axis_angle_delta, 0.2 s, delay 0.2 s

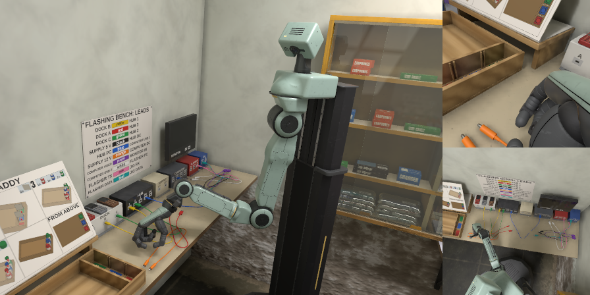R 575 -92 37, 14 42 -90, 88 -46 -8, 9, tips 22 36 128, 24 77 131, 8 52 90, -13 48 80. Base. Camera 895 952 817, -47 -82 -31, -88 47 7

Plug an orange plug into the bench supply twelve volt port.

position: 0.0 -0.1 -0.6; rotation: 0.04 -0.08 1.00 1.7; gripper: 0.9; thumb: 0.0 0.0 0.0; middle: 0.0 0.0 0.0; ring: 0.0 0.0 0.0
base: 0.0 0.0 0.0
